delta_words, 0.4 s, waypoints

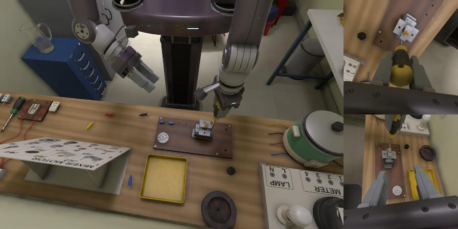R -79 414 355, 70 62 -35, -12 -38 -92, 50. L 142 496 301, 0 100 -1, -20 1 98, 33. Base. Camera 738, -3 87 50, 100 4 0

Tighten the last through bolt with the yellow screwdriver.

R right 0 L left 2 down 6 cw 18 close 33
